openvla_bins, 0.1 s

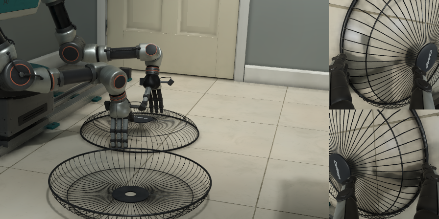R -143 79 1941, 14 80 58, -22 60 -77, 126, tips 0 -76 145, 23 88 140, 0 88 140, -23 88 139. L -62 -4 2212, -6 99 -10, -30 -12 -95, 126, tips 0 76 145, 23 -88 140, 0 -88 140, -23 -88 139. Camera 689, 4 -96 -29

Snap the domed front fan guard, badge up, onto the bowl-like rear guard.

128 128 128 128 128 128 255 128 128 128 128 126 129 128 126 129 128 125 129 128 128 128 128 128 128 255 128 128 128 128 130 129 128 131 129 128 131 129
